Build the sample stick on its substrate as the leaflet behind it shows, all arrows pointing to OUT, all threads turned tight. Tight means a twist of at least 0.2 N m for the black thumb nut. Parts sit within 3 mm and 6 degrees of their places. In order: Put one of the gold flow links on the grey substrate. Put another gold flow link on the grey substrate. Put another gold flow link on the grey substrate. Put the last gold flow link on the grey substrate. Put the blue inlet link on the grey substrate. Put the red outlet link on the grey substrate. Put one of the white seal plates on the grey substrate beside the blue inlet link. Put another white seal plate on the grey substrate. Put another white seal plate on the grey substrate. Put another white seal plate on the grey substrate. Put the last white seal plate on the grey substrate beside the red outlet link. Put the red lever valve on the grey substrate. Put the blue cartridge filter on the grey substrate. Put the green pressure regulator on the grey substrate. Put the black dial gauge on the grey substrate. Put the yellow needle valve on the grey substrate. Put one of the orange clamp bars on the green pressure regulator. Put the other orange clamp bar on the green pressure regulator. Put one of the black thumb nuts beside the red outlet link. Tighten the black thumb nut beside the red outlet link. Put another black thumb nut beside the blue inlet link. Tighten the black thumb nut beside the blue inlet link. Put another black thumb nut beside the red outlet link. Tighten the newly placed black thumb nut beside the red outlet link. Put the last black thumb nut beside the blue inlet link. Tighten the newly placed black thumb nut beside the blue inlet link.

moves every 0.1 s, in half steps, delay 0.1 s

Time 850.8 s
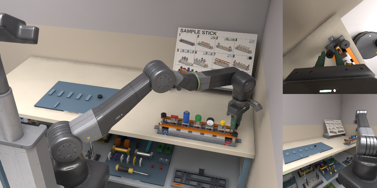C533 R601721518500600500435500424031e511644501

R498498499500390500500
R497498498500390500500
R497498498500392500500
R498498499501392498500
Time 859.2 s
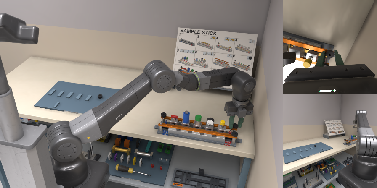C533 R601721518500600500600500510025e511644501

hold
hold
R497496498500548500500
R497498498500594500500
R497498498500608500500
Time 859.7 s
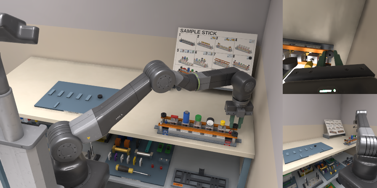C533 R601721518500600500599500484025e511644501

R497496498500608500500
R497498498500608500500
R497498498500610500500
R497498498500610500500
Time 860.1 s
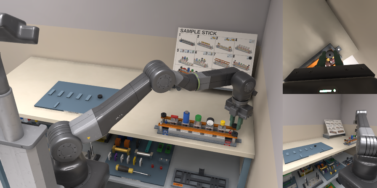C533 R601722518500600500546500411025e511644501

R497498498500608500500
R497498498500608500500
R497496498500610500500
R497498498500610500500
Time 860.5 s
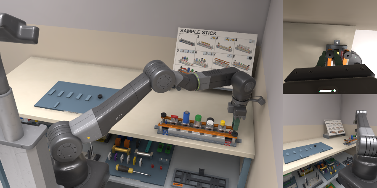C533 R601722518500600500476500403025e511644501

R497498498500610500500
R497498498500610500500
R497498498500608500500
R497498498500608500500
